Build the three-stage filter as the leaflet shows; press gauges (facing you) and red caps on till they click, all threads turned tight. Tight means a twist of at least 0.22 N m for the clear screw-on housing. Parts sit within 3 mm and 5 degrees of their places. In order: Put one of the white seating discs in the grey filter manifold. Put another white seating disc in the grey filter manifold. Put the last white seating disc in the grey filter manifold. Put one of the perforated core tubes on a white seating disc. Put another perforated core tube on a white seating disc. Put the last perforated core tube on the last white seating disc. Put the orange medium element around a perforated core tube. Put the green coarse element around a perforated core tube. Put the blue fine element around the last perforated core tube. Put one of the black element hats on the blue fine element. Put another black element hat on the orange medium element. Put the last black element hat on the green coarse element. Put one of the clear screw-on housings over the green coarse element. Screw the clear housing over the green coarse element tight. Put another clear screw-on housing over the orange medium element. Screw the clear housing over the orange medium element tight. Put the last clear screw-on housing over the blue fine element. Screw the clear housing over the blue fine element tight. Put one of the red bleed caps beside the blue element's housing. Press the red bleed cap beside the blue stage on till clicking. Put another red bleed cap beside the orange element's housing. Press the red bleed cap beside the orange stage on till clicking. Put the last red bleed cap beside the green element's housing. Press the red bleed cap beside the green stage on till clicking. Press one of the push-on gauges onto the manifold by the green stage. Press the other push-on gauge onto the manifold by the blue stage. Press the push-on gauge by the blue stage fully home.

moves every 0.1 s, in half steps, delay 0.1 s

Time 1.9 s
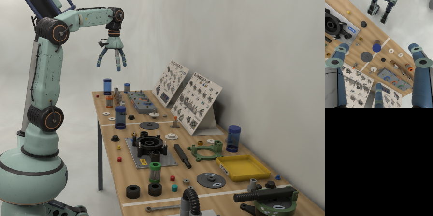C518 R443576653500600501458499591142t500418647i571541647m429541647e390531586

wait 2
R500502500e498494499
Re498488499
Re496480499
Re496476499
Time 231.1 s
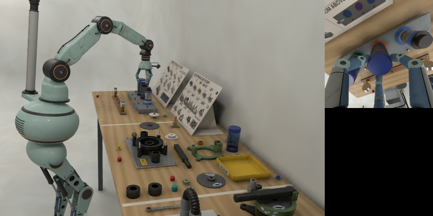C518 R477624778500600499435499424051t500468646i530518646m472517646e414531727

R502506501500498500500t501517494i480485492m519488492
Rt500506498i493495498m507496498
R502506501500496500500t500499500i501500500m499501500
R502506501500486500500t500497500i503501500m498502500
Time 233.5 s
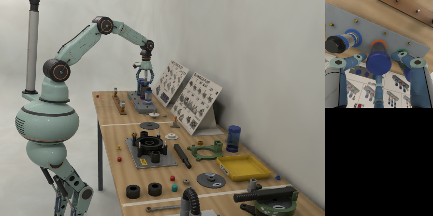C518 R478624778500600500466500594066t500459646i536520646m465521647e415531727

R500498500502380501500
R500500500500382500500
R500500500500382500500
R500500500502382501500
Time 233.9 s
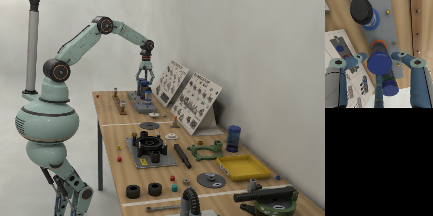C518 R478624778500600500405500532066t500459646i536520646m465521647e415531727

R500500500502384501500
R500500500500390500500
R500500500500430500500
R500500500500474500500
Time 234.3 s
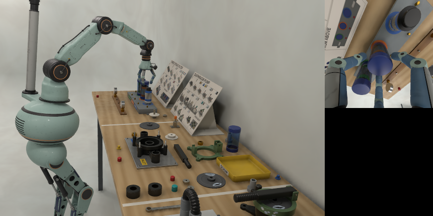C518 R478624778500600499408500460066t500459646i536520646m465521647e415531727

hold
hold
Rt500504500i496498500m504497500
R500500500500504500500
R500500500500506500500t500504500m504497500
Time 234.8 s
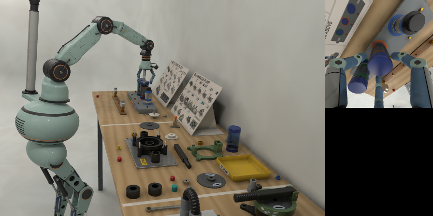C518 R478624778500600499409500459063t500461646i534519646m466520647e414531727

R500500500500508500500t500504500i496498500m504497500
R500500500500518500500t500504500i500501500m504498500
R500500500500534500500t500504500m501500500
R500500500501566498500t500504500m500500499
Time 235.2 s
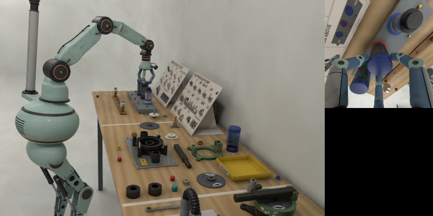C518 R478624778500600499406500466056t500465646i533518646m469518647e415531727

R500500500501598498500t500502499i495497499m505497498
R500500500500614500500t500510497i484490496m516490495
R498500499500616500500t500518493i474485490m525485490
R500500500498616499500t500522492i471485488m526484488
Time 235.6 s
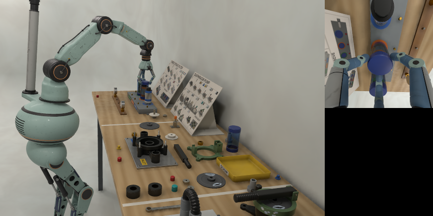C518 R478624778500600500405500530053t500467646i533518646m471517646e414530727

R500500500498616499500i471487488m525486488
R499500502500616500500
R499500502500616500500
R498500503500616500500
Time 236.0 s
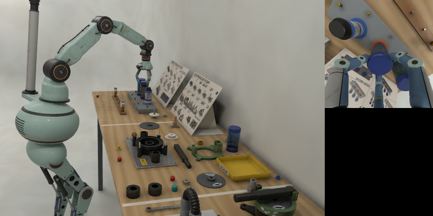C518 R478624777500600500472500596051t500467646i532516646m472516646e414530727

R499500504500616500500
R499500504500616500500
R499500504498618499500
R501500506498616499500
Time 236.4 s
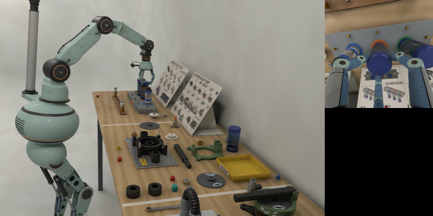C518 R478624777500600500556500583051t500467646i531516646m472515646e414531727

R501500506501616498500
R501500506501616498500
R501500506500616497500i474488489m527489488
R502500507498618499500
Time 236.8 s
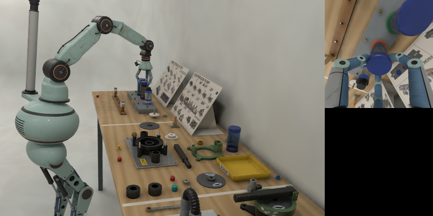C518 R477624777500600500598500521051t500467646i530516646m471514646e414530727

R504500505501618498500
R504500505501616498500i475486489m529489487
R504500505500616497500
R505500504498616499500
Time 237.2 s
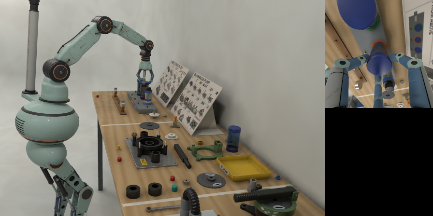C518 R477624777500600500572500430051t500468646i530517646m470515646e414530727

R505500504500618497500
R506500502500616497500
R504500501501614498500
R504500501500618500500t500520492i475484488
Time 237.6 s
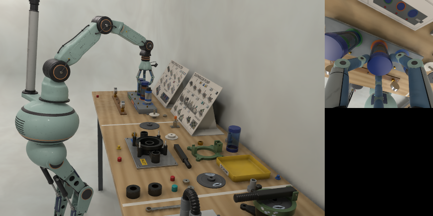C518 R477625778500600500492500400051t500468646i530518646m471516646e414530727

R504500501498608499500
R503500500498566499500
R503500500500524500500
hold
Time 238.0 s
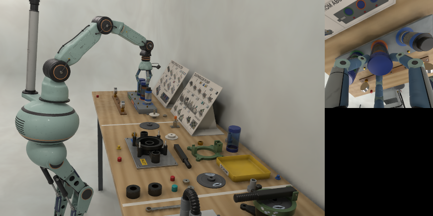C518 R477625778500600500435500424051t500469646i532517646m472517646e415531727

hold
Rt500515495i479488492m521489492
R504500498500496500500t500505498i492496498m507496498
R504500498500492500500t500499500i501500500m499500500
R501500498500484500500t500497500i503501500m498502500
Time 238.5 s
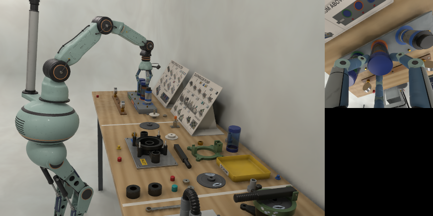C518 R477625778499600500435500424052t500469646i532518646m472517646e415531727

R501500498500446500500t500495500i505502500m497503500
R501500498500404500500t500492500i505503500m496503500
R500500500500384500500i502502500m496503500
R500500500502380501500i499500500m497501500
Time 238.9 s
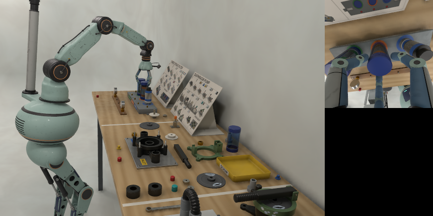C518 R478625778500600500480500402064t500462646i536520646m467520646e415531727

R500500500502382501500m499500500
R500500500502382501500i499500500
R500500500500380500500t500500501
R500500500500382500500
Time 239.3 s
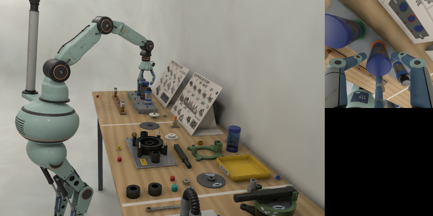C518 R478625778500600500564500423066t500459646i535520646m465521646e414531727

R500500500502382501500
R500500500502382501500
R500500500500382500500
R500500500499380502500
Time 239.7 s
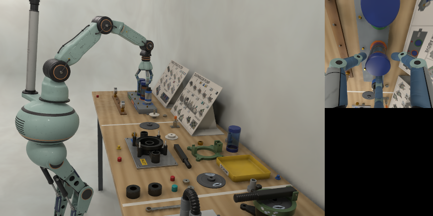C518 R478625778500600500600500502066t500459647i535520646m465521646e414530727

R500500500499380502500
R500500500502382501500
R500500500502382501500
R500500500500382500500
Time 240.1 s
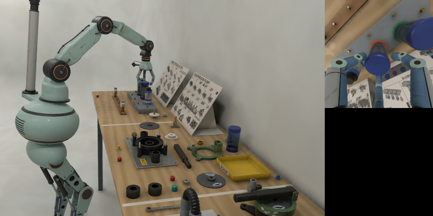C518 R478625778500600500569500572066t500459647i535520646m465521646e414531727

R500500500500382500500
R500500500499380502500
R500500500499382502500
R500502500502384501500
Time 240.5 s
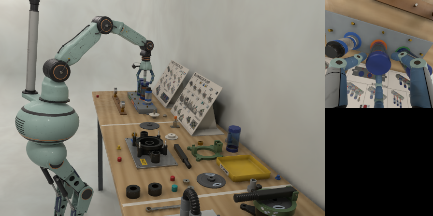C518 R478625778500600500476500597066t500459647i535520646m465521646e415531727

R500500500502382501500
R500500500500382500500
R500500500500382500500
R500500500500382500500
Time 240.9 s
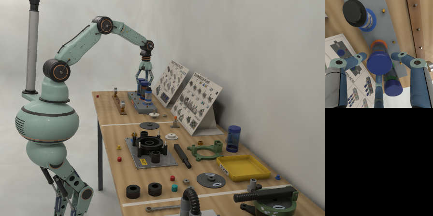C518 R478625778500600500410500543066t500459647i535520646m465521646e415531727

R500500500502382501500
R500500500502388501500
R500500500500430500500
R500500500500476500500
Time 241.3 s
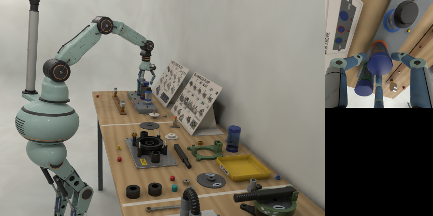C518 R478625778500600500407500463066t500459647i535520646m465521646e415531727

hold
hold
Rt500505500i496498500m504497500
R500500500500502500500
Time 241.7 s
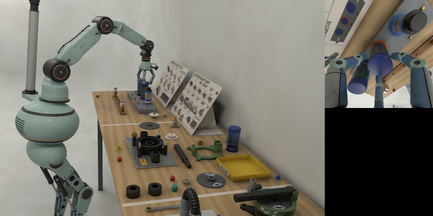C518 R478625778500600500409500459066t500459647i535520646m465521646e415531727

R500500500500506500500t500505500i496498500
R500500500500510500500t500505500i500499500m504498500
R500500500500518500500t500505500i501500500m504498500
R500500500498532499500t500505500m504498500
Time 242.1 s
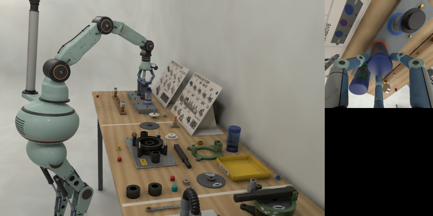C518 R478625778500600500406500466056t500466647i534518646m470518647e415531727

R500500500498566499500t500501500i498500500m501499500
R500500500500598500500t500509497i487493497m510493497
R500502500500612500500t500517493i477487492m520487491
R500502500500616500500t500523490i471484487m526484487
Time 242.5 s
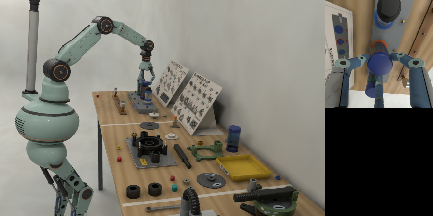C518 R478625778500600500402500519053t500467647i533518646m471517646e415531727

R500500500498618499500i472484488
R499500502498618499500
R499500502500616500500
R499500502501616498500m524486489
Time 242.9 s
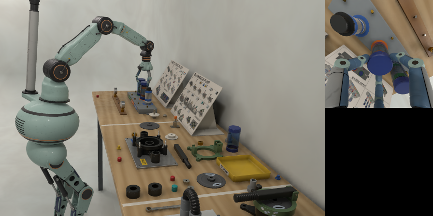C518 R478625777500600500462500592051t500467646i532517646m473516646e415531727

R498500503498618499500
R498500503498616499500
R499500504501616498500
R499500504501616498500
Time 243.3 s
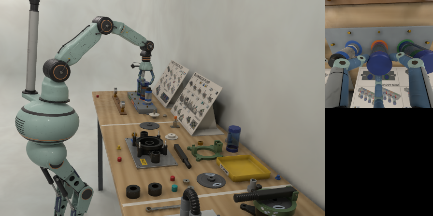C518 R478625777500600500537500593051t500467646i531517646m472515646e415531727

R499500504498616499500i475485489
R501500506498616499500
R501500506501616498500
R501498506501618498500
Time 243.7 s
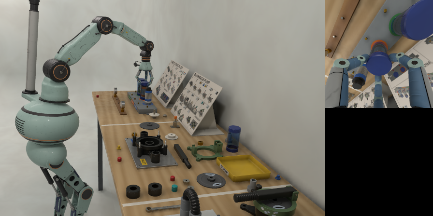C518 R477625777500600500598500521051t500467646i530517646m471514646e415531727

R502498507498616499500
R502500507498616499500
R504500505500616497500i477484489m527489488
R504500505501616498500
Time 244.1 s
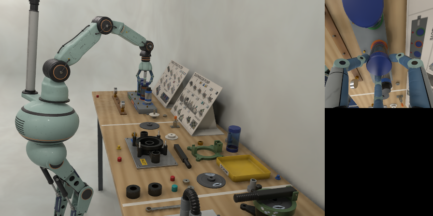C518 R477625777500600500579500438051t500467646i530518646m471515646e415531727

R504500505501616498500i478482490
R505500504498616499500
R505498504498616499500
R505500504500618497500
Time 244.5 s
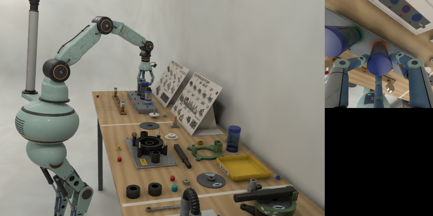C518 R477626777500600499514499401051t500468646i531517646m472516646e415531727

R506500502500616497500i476482489m526487488
R506500502501608498500
R504500501500568500500
hold
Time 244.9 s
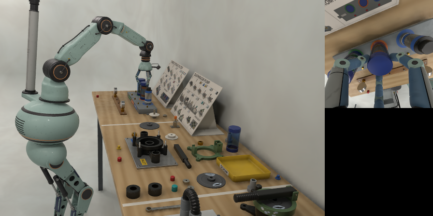C518 R477626778500600500436500423051t500468646i532517646m472517646e415531727

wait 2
Rt500511496i487490495m513492495
R504498498501496498500t500501500i499500500m501500500
R504498498501494498500t500498500i502501500m498501500
R504500498500486500500t500496500i503502500m497502500
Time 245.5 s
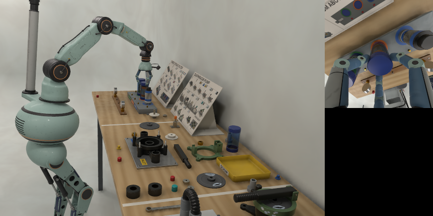C518 R477626778500600500435500424053t500468646i532518646m471517646e415531727

R503500500500450500500t500494500i505502500m495503500
R500500500502412501500t500494500m495503500
R500500500502394501500i501501500m496503500
R500500500500394500500i499500500m498501500
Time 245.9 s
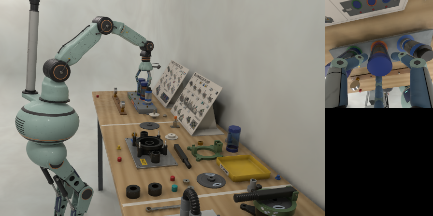C518 R478626778500600500476500403065t500461646i536521646m465520647e415531727

R500500500500392500500
R500500500502394501500m501499500
R500500500502392501500
R500500500500392500500
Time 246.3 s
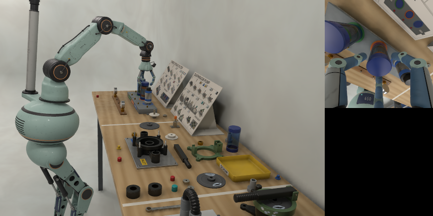C518 R478626778500600500554500416066t500460646i535520646m464521647e415531727

R500500500500392500500
R500500500499392502500
R502500501500394503500
R502500501502394501500
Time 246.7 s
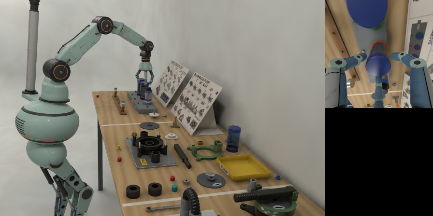C518 R478626778500600500596500472065t500460646i535520646m465520647e415531727

R500500500500392500500
R498500499500392500500
R500502500502394501500
R500500500502394501500
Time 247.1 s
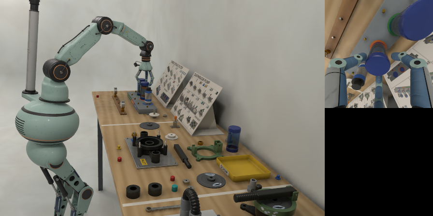C518 R478626778500600500581500559065t500460646i535520646m465520647e415531727

R500500500500392500500
R500500500500400500500
R500500500499436502500
hold
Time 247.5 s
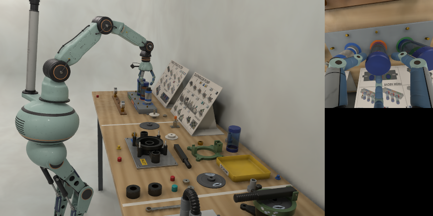C518 R478626778500600501526499597065t500460646i535520646m465520647e415531727

hold
hold
Rt500504500i496498500m504497500
R500500500500502500500
R500500500500506500500i496498500m504497500
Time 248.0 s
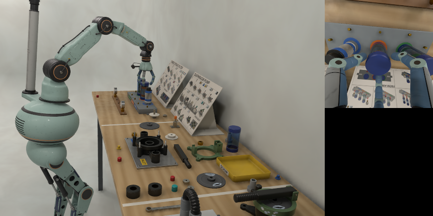C518 R478626778500600500516500599062t500461646i534520646m466519647e415531727

R500500500500510500500t500499500i496498500m504498500
R500500500500518500500i496498500m504498500
R500500500500532500500i496498500m504498500
R500500500500562497500i501500500m501499500
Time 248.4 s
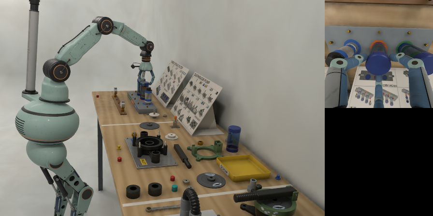C518 R478626778500600500527500596056t500461646i530518647m471517647e415531727

R500500500498590499500t500508499i491494497m510494497
R500500500500602500500t500517496i480489492m520488492
R500502500500604500500t500523493i473485487m528483486
R500502500500606500500
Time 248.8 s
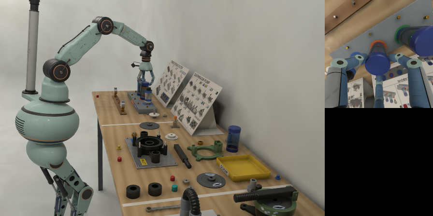C518 R478626778500600500574500567052t500463646i528516646m472517647e415531727

R499500502498606499500i475486488m526483486
R499500502500606497500
R499500502501606498500
R498500503501606498500
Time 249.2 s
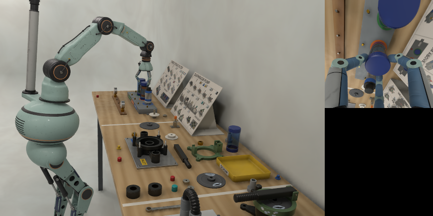C518 R478626777500600500599500484051t500464646i527516646m472517646e415531727

R499500504498606499500
R499500504498606499500
R499500504500604497500
R499500504500604497500
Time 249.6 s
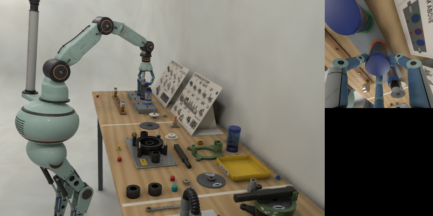C518 R478626777500600499565500424051t500465646i527517646m472518646e415531727

R501500506501600498500
R502500507501562498500
R504500505500524500500t500519493m524478486
hold
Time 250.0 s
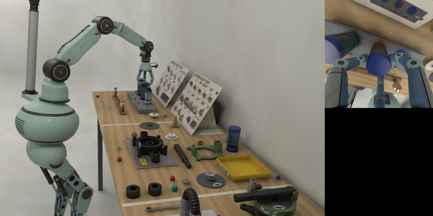C518 R477626777500600500505500400051t500466646i529515646m475522646e415531727

Ri472488488m522475486
R502500504500506500500
R502500504498534499500t500518494i471489488
R502500504500564497500i471490488m522474486
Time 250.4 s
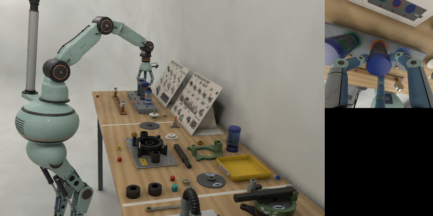C518 R477626777500600500504500400051t500466646i530514646m475522646e415531727

R501500506501580498500i471494488m520472486
R501498506500578500500i470499489m516467487
R498498506500550500500t500518493i470506490m513462486
Rt500518493i472511491m510458486
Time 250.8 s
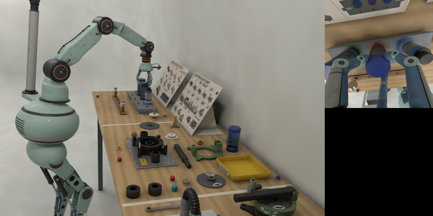C518 R478626777500600500455500411049t500467645i528503644m481530645e415531727

Ri472515492
hold
Rt500514495i479510495m513466489
R496498505t500505499i494501499m505489498
R500500500t500499500i501500500m499500500
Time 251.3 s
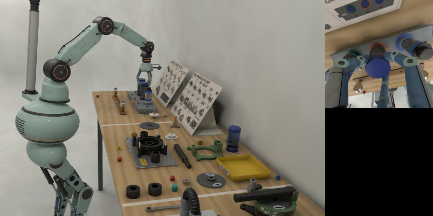C518 R479626777500600500449500414049t500467645i527503644m482532644e415531727

Rt500497500i503501500m497501500
R500500500t500495500i504503500m495502500
Rt500490500i511511501m486497501
Rt500492501i509517502m482491502
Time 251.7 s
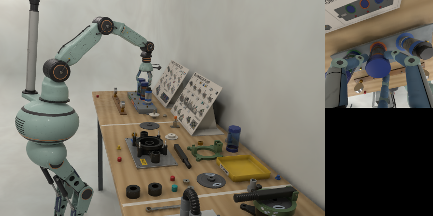C518 R479627777500600500448500415059t500462645i533506644m477534645e415531727

Rt500497501i505514502m489493502
Ri500509501m494492501
R500496500m498495501
R500476500
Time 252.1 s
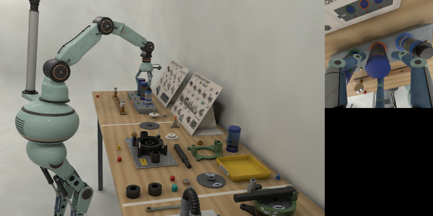C518 R479626777500600500447500415069t500458646i537520646m465525646e415531727

R499456502500492500500m499497500
R497448510500470500500
R493450522500446500500
R490460535499434502500t500499500
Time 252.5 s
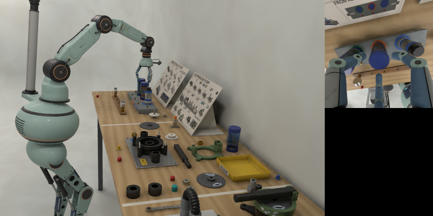C518 R478616779500600500467500406068t500459646i537520646m464521647e413529726

R487470545499434502500
R485480551502434501500
R484484553502434501500
R484488553500434500500
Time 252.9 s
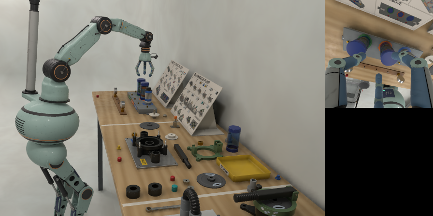C518 R475611788500600500511500401068t500458646i537520646m464521647e412531730

R483492554500434500500
R483502554502434501500
R485512551502436501500
R489526539500442500500
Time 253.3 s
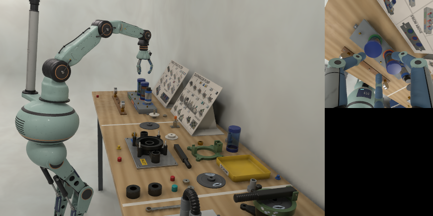C518 R471611801500600500562500422068t500458646i537520646m464521647e412538738

R493536522500450500500
R497530510502470501500
R499520502
hold
